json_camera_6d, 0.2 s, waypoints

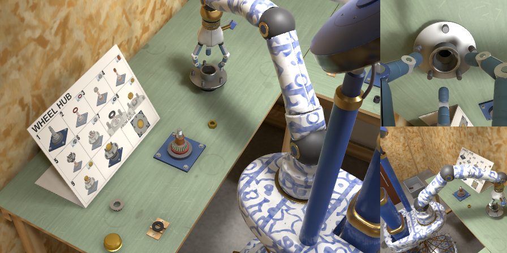R 66 -229 1920, -1 68 73, 5 73 -68, 68, tips 0 -42 146, 36 21 146, -36 21 146. Base. Camera 2203, 0 -69 -73
{"arm": {"position": [0.066, -0.229, 1.920], "rotation": [0.999, -0.029, 0.041, 0.049, 0.731, -0.681], "gripper": 0.068, "thumb": [0.000, -0.042, 0.146], "index": [0.036, 0.021, 0.146], "middle": [-0.036, 0.021, 0.146]}, "base": [0.000, 0.000, 0.000]}

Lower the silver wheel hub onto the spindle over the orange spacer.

{"arm": {"position": [0.067, -0.212, 1.934], "rotation": [0.999, -0.023, 0.035, 0.041, 0.730, -0.683], "gripper": 0.068, "thumb": [0.000, -0.042, 0.146], "index": [0.036, 0.021, 0.146], "middle": [-0.036, 0.021, 0.146]}, "base": [0.000, 0.000, 0.000]}
